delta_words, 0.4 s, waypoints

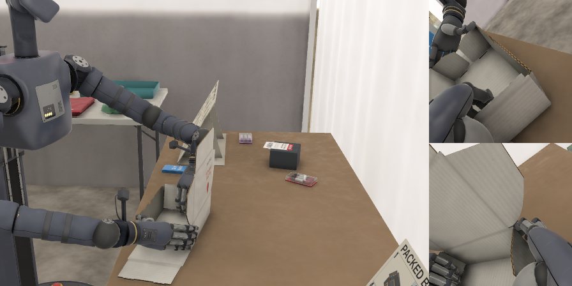R -124 665 1228, 19 29 94, 96 12 -23, 96, tips 15 -36 106, 21 130 107, 4 130 108, -12 131 104, -30 124 85. L -85 713 1437, 0 100 0, 36 0 93, 39, tips 15 -24 125, 21 -79 126, 4 -77 125, -12 -72 122, -28 -73 109. Base. Camera 1516, 0 33 94, 100 -1 0

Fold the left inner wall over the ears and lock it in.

R down 4 tipright 1t491502501i500499501m500500500r500500500l500501499 L right 1 away 1 tipaway 0 close 8t500493500i500502500m500500500r500500500l501508500 B500500500
